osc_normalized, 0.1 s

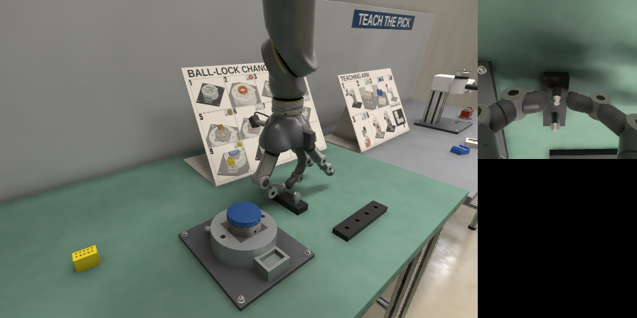R 545 -182 29, 0 -5 -100, 0 -100 5, 18, tips 0 -22 157, 30 125 157, 0 20 160, -30 125 157. Base. Camera 213 205 337, 71 -56 -43, -62 -79 1

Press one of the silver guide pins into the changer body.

[0.000, 0.000, 0.000, 0.000, 0.000, 0.000, 0.85, 0.000, 0.031, 0.000, 0.000, 0.000, 0.000, 0.000, -0.033, 0.000, 0.000, 0.000, 0.000, 0.000, 0.000, 0.000]
